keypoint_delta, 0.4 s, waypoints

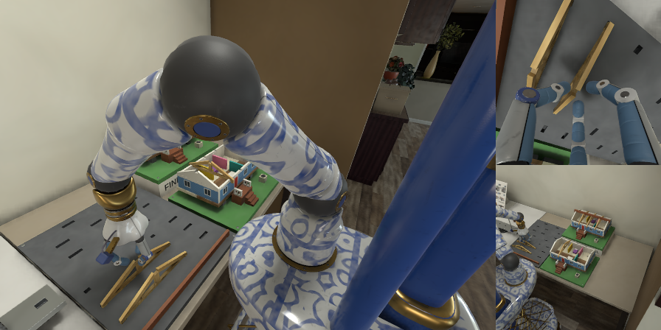R -251 503 362, 0 100 0, -88 0 47, 27, tips 0 -21 146, 19 11 147, -19 11 146. Base. Camera 558, 3 51 86, 100 -7 0

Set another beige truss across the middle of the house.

R501510500489500506511501495t500506500i494497500m506497500 B500500500
